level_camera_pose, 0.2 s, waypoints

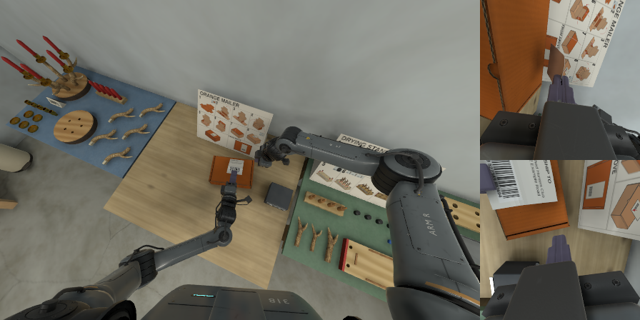R 91 754 292, -25 96 16, 15 -13 98, 0. L -29 767 226, 13 26 96, 4 -97 26, 0. Base. Camera 920, 0 93 36, 100 0 0
R523688323475596516515487598000 L493692306513526596504403526000 B500500500

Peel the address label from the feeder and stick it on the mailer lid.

R523689323 L493694306513526596503403526000
